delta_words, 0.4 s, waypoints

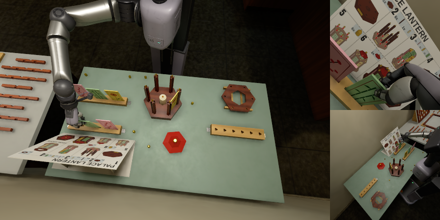R -396 711 207, 1 100 5, -11 5 -99, 0, tips 13 30 104, 21 42 106, 5 43 105, -8 34 54. Base. Camera 865, 1 93 36, 100 -1 0

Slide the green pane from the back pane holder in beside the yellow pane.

R up 15 close 1t501512496i497493498m500496499r500500497 B500500500
